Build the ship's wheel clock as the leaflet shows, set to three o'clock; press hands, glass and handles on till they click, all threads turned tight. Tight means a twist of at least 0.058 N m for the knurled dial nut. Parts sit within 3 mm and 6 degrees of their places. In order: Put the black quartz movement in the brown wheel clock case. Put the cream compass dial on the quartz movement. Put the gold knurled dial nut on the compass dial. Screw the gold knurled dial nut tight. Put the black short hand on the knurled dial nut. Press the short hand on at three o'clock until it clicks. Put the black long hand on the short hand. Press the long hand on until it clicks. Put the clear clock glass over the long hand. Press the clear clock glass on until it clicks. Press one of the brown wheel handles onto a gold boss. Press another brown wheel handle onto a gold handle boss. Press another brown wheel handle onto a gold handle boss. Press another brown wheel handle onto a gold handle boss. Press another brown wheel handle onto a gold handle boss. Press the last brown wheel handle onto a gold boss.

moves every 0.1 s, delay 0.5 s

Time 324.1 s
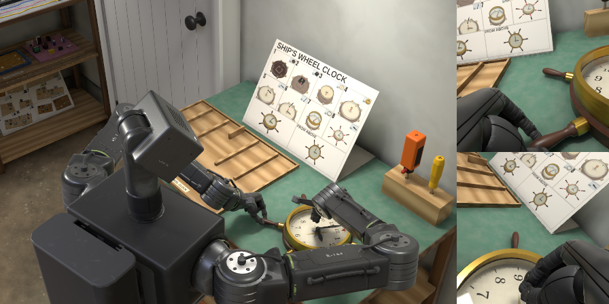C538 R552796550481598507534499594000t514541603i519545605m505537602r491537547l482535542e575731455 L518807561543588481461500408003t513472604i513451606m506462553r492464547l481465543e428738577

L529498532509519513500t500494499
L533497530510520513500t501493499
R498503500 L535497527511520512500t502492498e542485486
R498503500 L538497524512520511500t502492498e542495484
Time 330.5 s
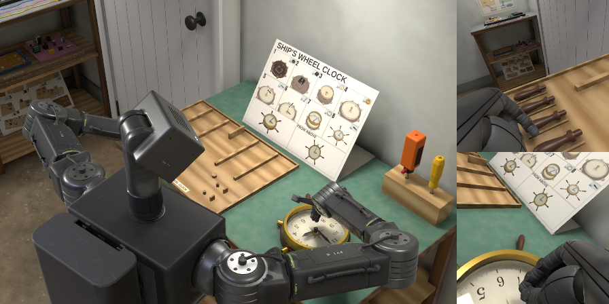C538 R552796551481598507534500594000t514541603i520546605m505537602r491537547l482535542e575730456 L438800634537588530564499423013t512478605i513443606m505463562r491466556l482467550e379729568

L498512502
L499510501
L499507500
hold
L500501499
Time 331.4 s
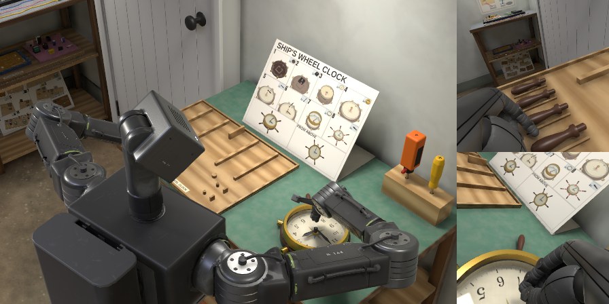C538 R552796551481598507534500594000t514541603i520546605m505537602r491537547l482535542e575730456 L437806635536588530564500423013t512478605i513443606m505463562r491466556l482467550e381731569

Lt500495499i501505499r500500499
Lt500493498i500505498m500500498r500500498l500500498
L499500499m500500497
L497500497t500494499r500500497
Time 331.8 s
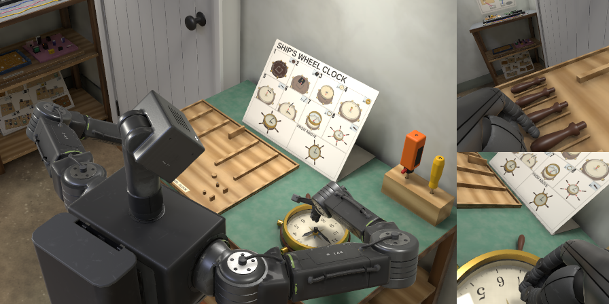C538 R552796551481598507534500594000t514541603i520546605m505537602r491537547l482535542e575730457 L437807635536588530564499423009t513476605i513446606m505463562r491466556l482467550e381731569

L494500495i501504499m500500497l501500498
L491499493
L490500492t499497499l500500499
Lt500499500i500502500m500500501l500500501
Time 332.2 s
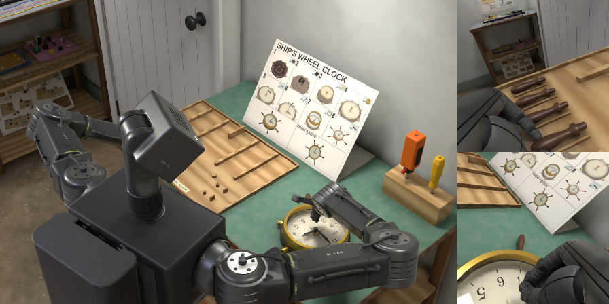C538 R552796551481598507534500594000t514541603i520546605m505537602r491537547l482535542e575730457 L437806635536588530564500423005t513475605i513450605m505463562r491466555l482467550e381731569

L496502496t500501500i499500500r500500501
L498503498t500501500i499499500l500500501
L499504498t500502500i500498500
Lt500503500i500497500
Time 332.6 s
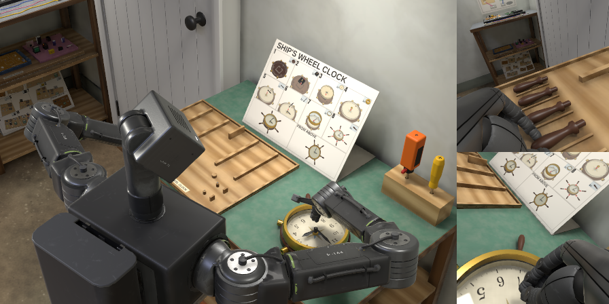C538 R552796551481598507534500594000t514541603i520546605m505537602r491537547l482535542e575730457 L436806634537588530564499423004t514473605i513450605m505463558r491466552l482467547e379731569

Lt500504500i500496500
L500503499
Lt498498500i499502500m500500503r500500503l501500502
Lt498497500
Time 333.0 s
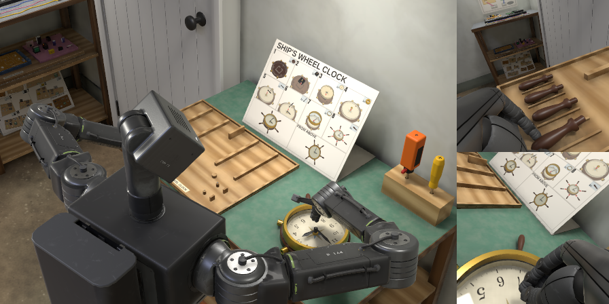C538 R552796551481598507534500594000t514541603i520546605m505537602r491537547l482535542e575730457 L434807633536588530564500423006t513475605i513449606m505463559r492466553l482467548e378731567

Lt498496500i499503500r500500502
Lt499495500i501505500
Lt499498500i500501500
Lt500495498i501505498r500500499l500500499
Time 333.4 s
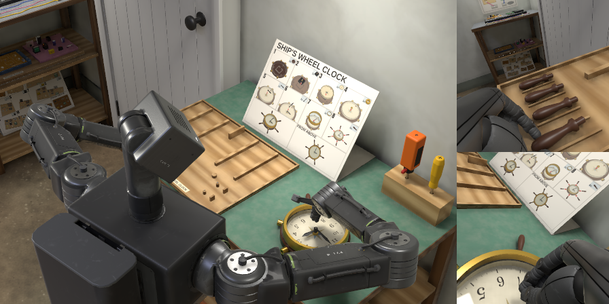C538 R552796550481598507534500594000t514541603i520546605m505537602r491537547l482535542e575730457 L434807632537588530564500423007t514475604i514448605m505463559r492466553l482467548e378731567

Lt499492497i501508497m500500497r500500497l500500498
hold
Ll501500498
Li501508498m500500497r500500498l501500498
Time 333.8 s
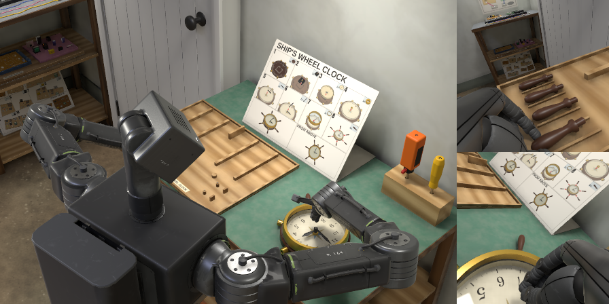C538 R552796550481598507534500594000t514541603i520546605m505537602r491537547l482535542e575730457 L434807633537588530564500423006t514474605i513449606m505463562r492466556l482467550e378731568

hold
hold
L500500500t500494499m500500497r500500498l500500498
L500497499
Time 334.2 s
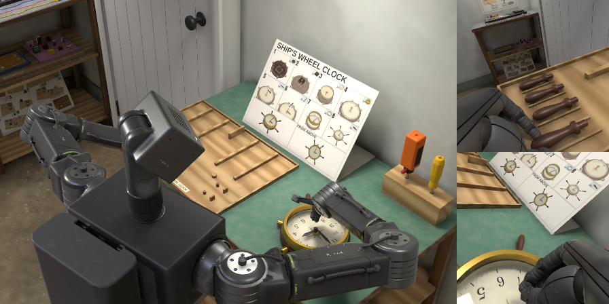C538 R552796550481598507534500594000t514541603i520546605m505537602r491537547l482535542e575730457 L434807633536588530564500423004t514473604i514449605m505463560r492466553l482467548e378731567

R499505500 L503489497500502500500
R499506499 L508481493500504500500
R499507499 L516474486500509500500t501495498i500505498r500499499l500499499
L526473478500514500500t501496499m500500501l500499500
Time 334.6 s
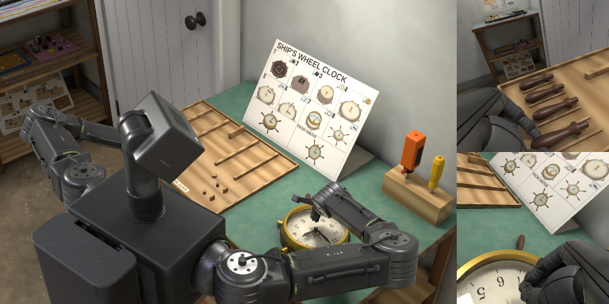C538 R552796550481598507534500594000t514541603i520546605m505537602r491537547l482535542e575730457 L434807632536588530564500423004t513472604i514449606m505463557r492466551l483467546e378731567

R499508499 L536479470500518500500r500499500e497493499
L544487463500520500500m500500502r500499501l500500501
L549495458500521500500t501494499
L551499456500522500500
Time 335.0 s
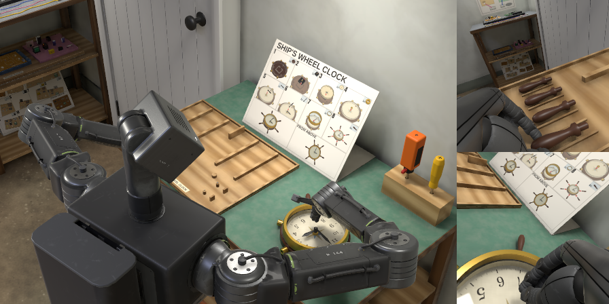C538 R552796551481598507534499594000t514541603i519545605m505536602r491537547l482535542e575731456 L435804631537588529562500422004t513473605i514450606m506463555r492467550l482467545e377730567

L552501455500522500500t501493498i501506498
L553502455499522499500t500493498i501507498m500500499r500500499e522500512
L554502455499522499500t500492498i501508498m500500498l500500499
L554502454499522499500t500493498
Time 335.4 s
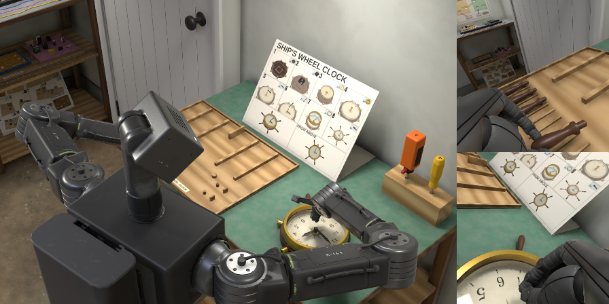C538 R552796551481598508534499594000t514541603i519545605m505536602r491537547l482535542e575731457 L447797622542588522547500412005t514474605i513450605m506463556r492465550l482466545e375728566

L553502454500522500500r500499499
L553502454500522500500t500494498i501506498e535501514
L553502455500522500500t500493498i501507498
L554502455500523499500t500494498i501506498
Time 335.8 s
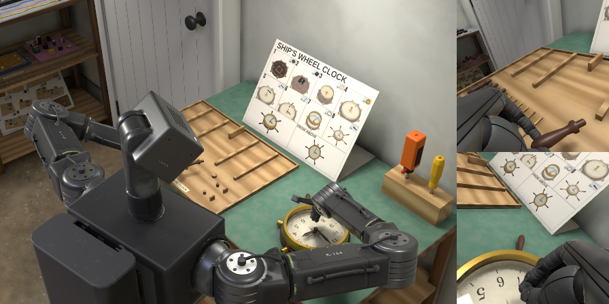C538 R552796551481598508534499594000t514541603i519545605m505536602r491537547l482535542e575731457 L463798608546588512525500403004t514473604i513450605m506463556r492465550l482466545e380729569

L554502455500523499500
L553503455500522499500e544502509
L552504457499522500500t501493498i501507498
L549507460499521500500t501492498
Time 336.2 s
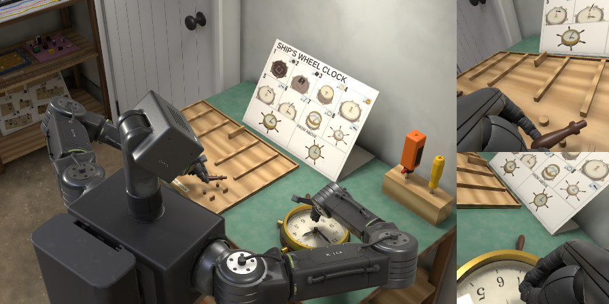C538 R552796551481598508534499594000t514541603i519545605m505536602r491537547l482535542e575731457 L480798594547588501502500400004t514473604i513450605m506463555r492464549l482466544e389730573

L542512467499520500500
L534518475500518499500
L524519484500514499500m500500499
L516516490500510499500e517507499
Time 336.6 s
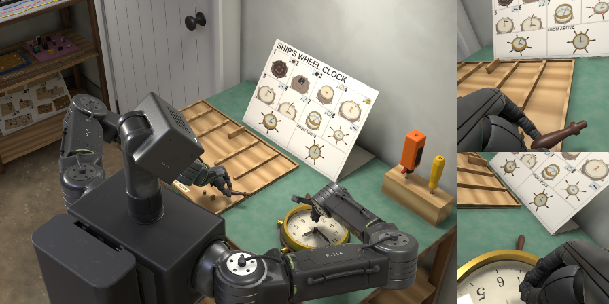C538 R552796551481598508534499594000t514541603i520545605m505536602r491537547l482535542e575731457 L497799579546588490478500402004t514473604i513450605m506463555r492464549l482466544e402731577

L508511495500506500500e511504499
Lt500494499i501507498
Lt500496499i501505498m500500501
Lm500500502r500501501l501500501
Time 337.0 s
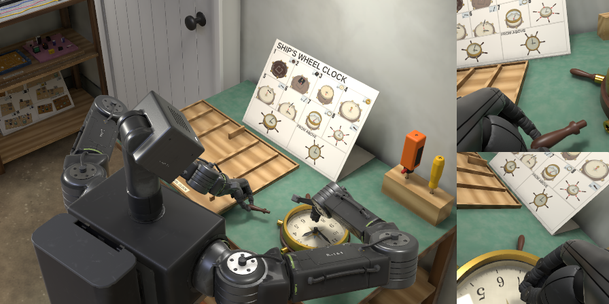C538 R552796551481598508534499594000t514541603i520545605m505536602r491537547l482535542e575731457 L510803569543588480458500409004t514473604i513450606m506463555r492464549l482466544e415733578

hold
Lm500500502r500501502
hold
hold
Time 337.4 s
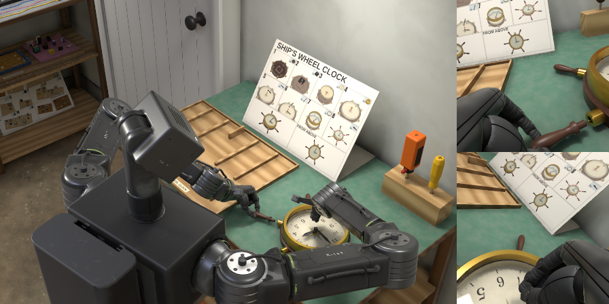C538 R552796551481598508534499594000t514541603i520545605m505536602r491537547l482535542e575731457 L513807567542588477452500413004t514473604i513450606m506463554r492464549l482466544e419735578

L500500501
L500500502
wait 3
L502502499500501499500
L505503499499502498500
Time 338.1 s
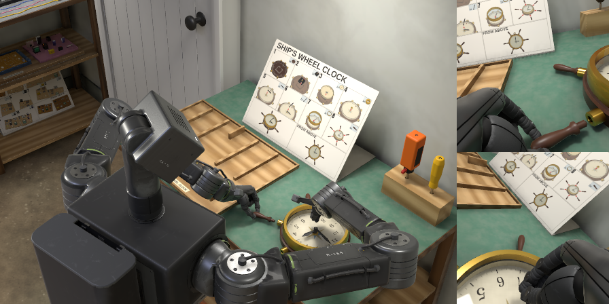C538 R552796551481598508534499594000t514541603i520545605m505536602r491537547l482535542e575731457 L513807567542588477451500413004t514473604i513450605m506463557r492465551l482466545e420735578

L506503498
L505502498
L504501498
hold
L503500499
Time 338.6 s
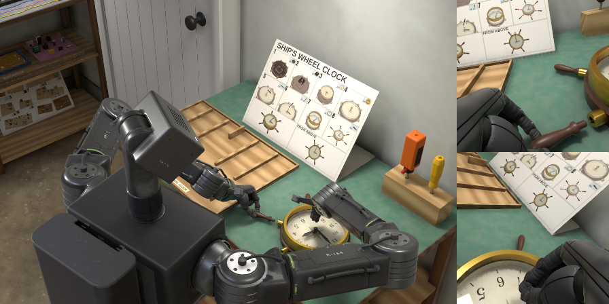C538 R552796551481598508534499594000t514541603i520545605m505536602r491537547l482535542e575731457 L513807567542588477451500413004t514473604i513450605m506463557r492465551l482466545e419735578

L502499499
L502499499
L502500499
L502501499
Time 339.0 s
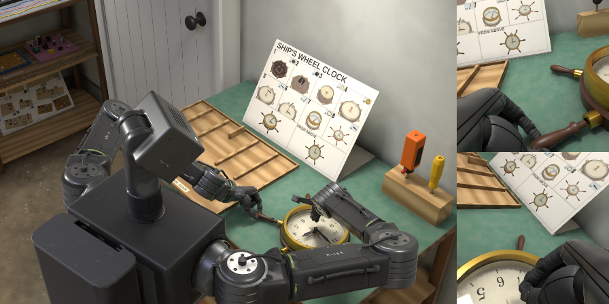C538 R552796551481598508534499594000t514541603i520545605m505536602r491537547l482535542e575731457 L515807567543587475450500413004t514473604i513450605m506463557r492465551l482466545e420736578

hold
L501501499
L501500499
hold
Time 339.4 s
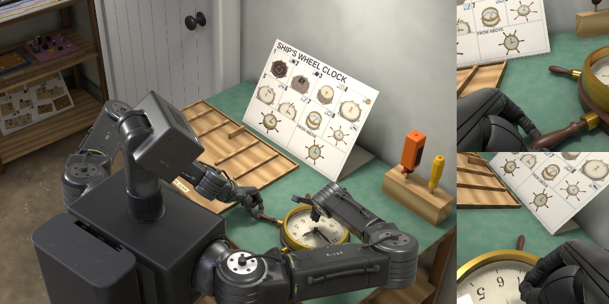C538 R552796551481598508534499594000t514541603i520545605m505536602r491537547l482535542e575731457 L516807566543587475450500413004t514473604i513450605m506463557r492465551l482466545e421736578

Lt502495499i500504499l500500501
hold
L501500499t502494499i500505499
Li501506498r499500499l500500499
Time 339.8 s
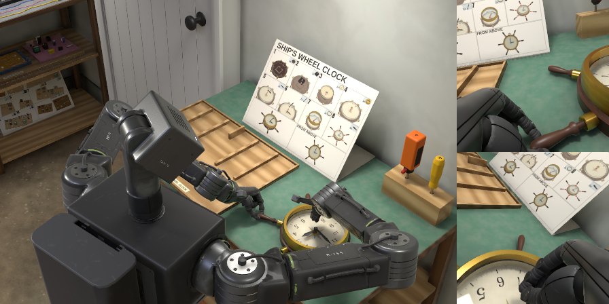C538 R552796551481598508534499594000t514541603i520545605m505536602r491537547l482535542e575731457 L516808566543587475450500413004t513473604i513450605m506463557r492465551l482466545e422736578

Lt502494498i501507498m500500499
Lt503490497i502511497
L501499497501499501500t503481493i503519493
L502498495501497502500t504472487i506528486m500500499r500499499l500500499
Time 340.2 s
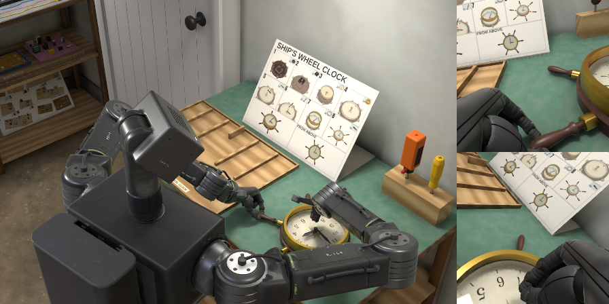C538 R552796551481598508534499594000t514541603i520545605m505536602r491537547l482535542e575731457 L516807566543587475450500413004t513473604i513449605m506463557r492465551l482466546e422736578

L504498494501497502500m500500498r500499498l500499498
L507499494t504472486i506528485
L508500494t504472487m500500498r500499498
L508500494
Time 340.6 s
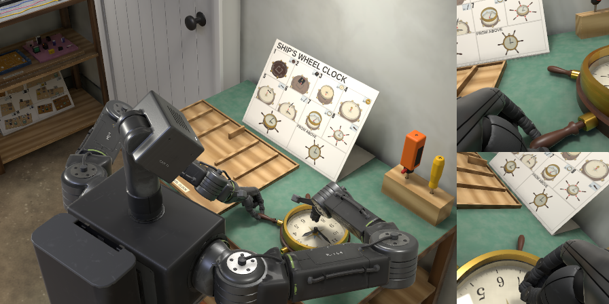C538 R552796551481598508534499594000t514541603i520545605m505536602r491537547l482535542e575731457 L516807566543587475450500413003t514472604i513450605m506463556r491465550l482466545e422736578

L508500493
L509499493e510499499
L508500493e510498499
L507500494e508499499
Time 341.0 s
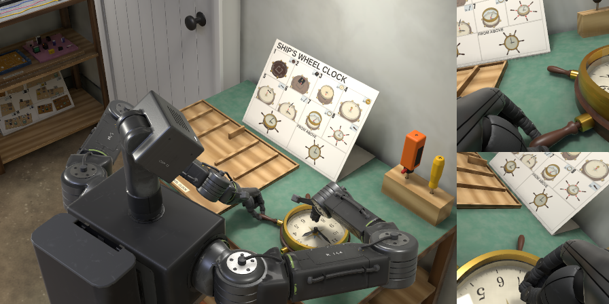C538 R552796551481598508534499594000t514541603i520545605m505536602r491537547l482535542e575731457 L517807565542588478453500412002t513471604i513450605m506463554r491465548l482465543e424736578

hold
L505500494
hold
R498508499
